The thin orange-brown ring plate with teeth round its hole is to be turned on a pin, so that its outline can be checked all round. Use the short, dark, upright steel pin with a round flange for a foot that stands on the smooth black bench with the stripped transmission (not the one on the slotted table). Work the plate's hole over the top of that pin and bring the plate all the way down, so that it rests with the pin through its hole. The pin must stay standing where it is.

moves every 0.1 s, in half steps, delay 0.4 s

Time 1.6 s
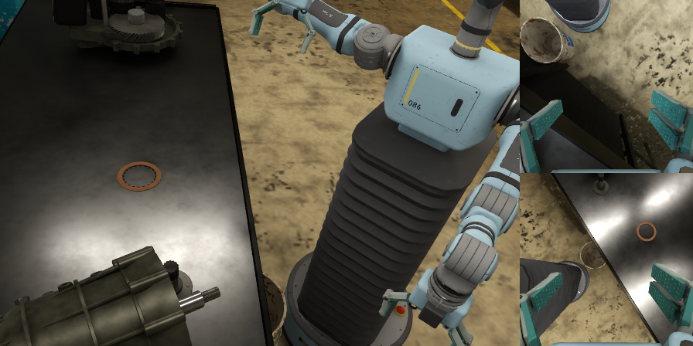C542 R526624505479592466409495542120e532616565 L595685352500600500579500439120e630646397

hold
R500504500e500504500 L500504500
R500514500e500514500 L500514500e500514500
R500528500e500530500 L500528500e500530500
R500544500e495546493 L500542500e500542500
R500554502e495552493 L500552500e500550500
R500558502e496550497 L500556500e502554502
R500554502e500546500 L500550500e500550500
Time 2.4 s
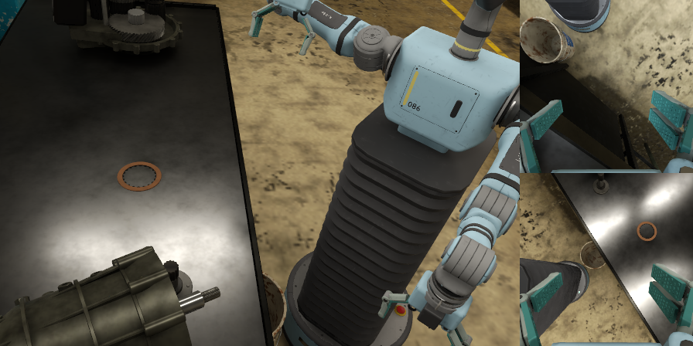C542 R526627505479592466409495542120e532619564 L595688352500600500579500439120e630649397

R502552502e500546500 L500548500e500548500
R501548504e500544500 L500546500e500546500
R499548504e500546500 L500546500e500548500
R499548504e500544500 L500544500e500546500
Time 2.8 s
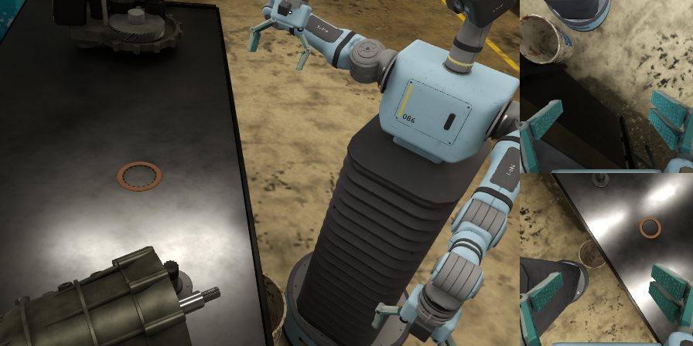C542 R526639505479592468409494542120e531630563 L595699352500600500579500439120e630659398

R500548502e500544500 L500544500e500546500
R500546502e500544500 L502544500e500546500
R500540502e502544502 L502536500e500542500
R500528502e509528509 L500526500e500530498
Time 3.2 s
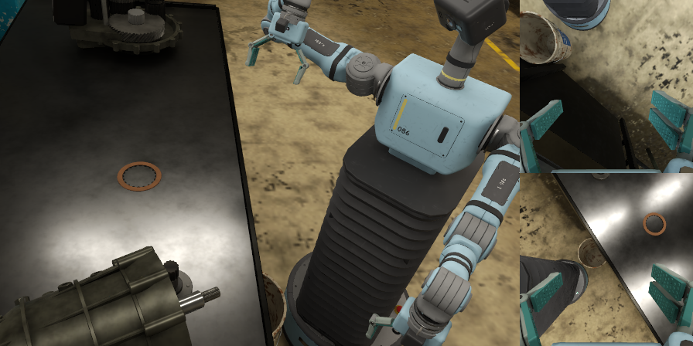C542 R526648505479592468409494542120e531639563 L595709352500600500579500439120e630669398

R500512502e507510509
hold
hold
hold
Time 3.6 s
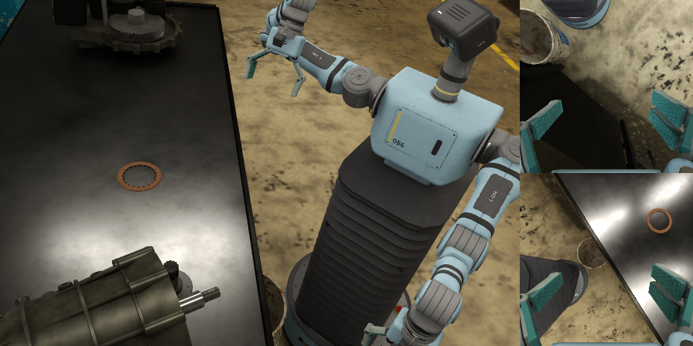C542 R526657505479592467409495541120e532648564 L595717352500600500579500439120e630678397

hold
hold
R495500491496502499500
R478500469488506498500e493504491
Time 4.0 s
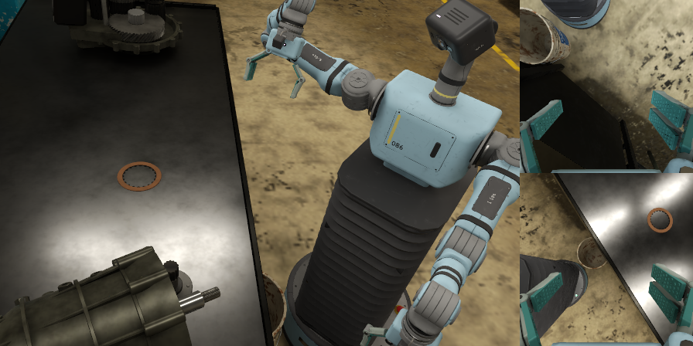C542 R526657505479592466409495542120e532648565 L595717352500600500579500439120e630678397

R450504437478512495500e490506487
R419510411470520496500e483512480
R385518390462528499500e476524471
R353534388457534504500e476532467 L500502500
R328554401460540513500e479548473
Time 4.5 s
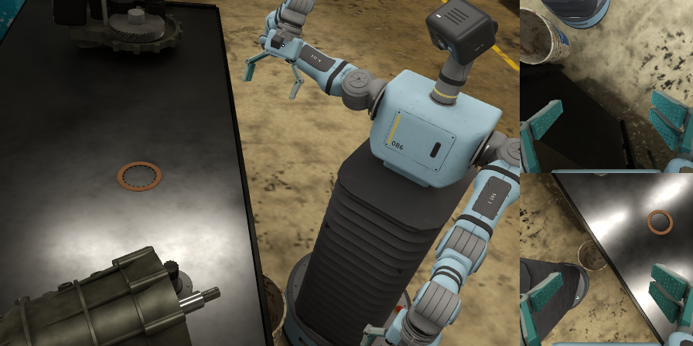C542 R523657501480590463410498544120e531649563 L595717352500600500579500439120e630678397

R316578427467542524500e485554476
R320598458475540533500e494554485
R336618490485536538500e503554494
R366622519497528540500e509550507
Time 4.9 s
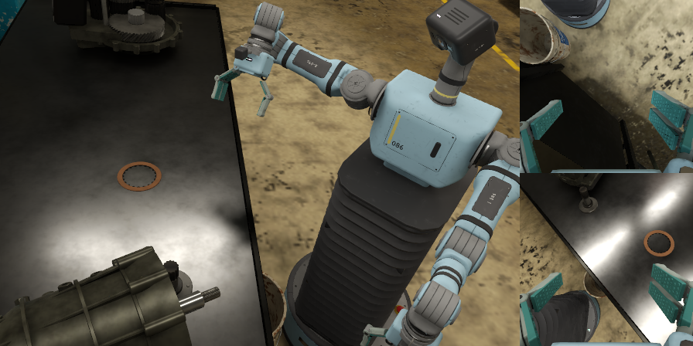C542 R497664480473580446421513560120e526657556 L595717352500600500579500439120e630678398

R403618536505518537500
R434602542508510531500
R461576535509506523500
R483544522506504515500
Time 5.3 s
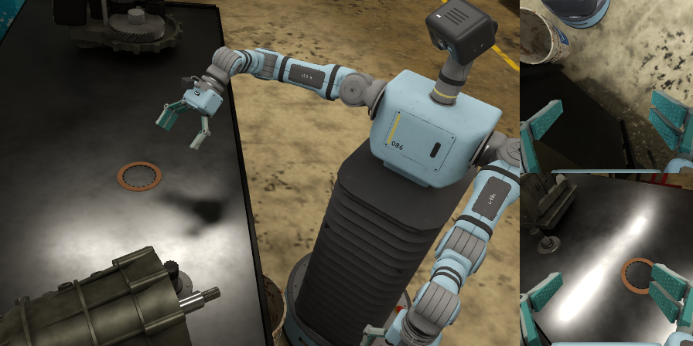C542 R462687475446565446435509575120e525669554 L595717352500600500579500439120e630678397

R494520511503502506500
hold
hold
R500500500
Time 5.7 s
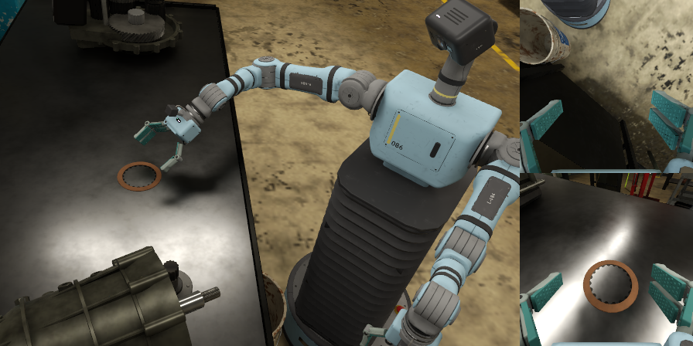C542 R450706482432556452439493579120e528675556 L595717352500600500579500439120e630678397

R500502500
R498512498
R496526497502500500500
R492538497
